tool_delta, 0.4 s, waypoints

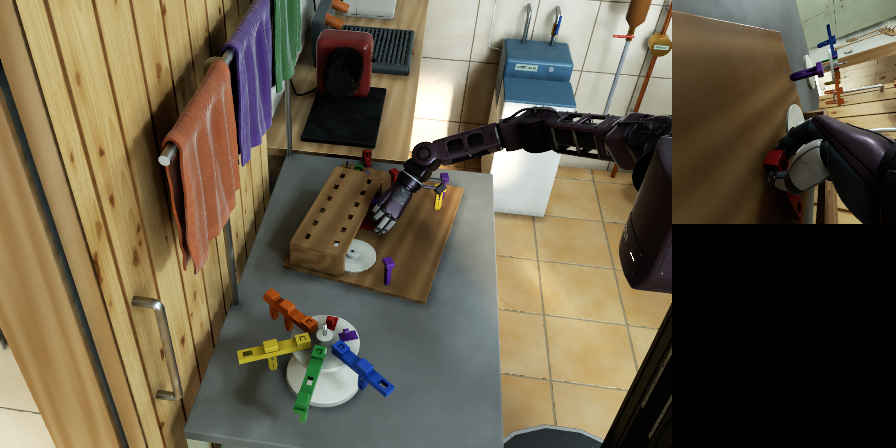R 127 1065 1253, -48 87 16, -33 -1 -95, 21, tips 13 21 105, 20 55 106, 5 55 106, -8 34 55, -18 32 50. Base. Camera 1093, 1 65 76, 100 -2 0

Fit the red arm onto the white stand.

R516498487500500499481t503527490i498488496m499487495r500500497l501501498 B500500500
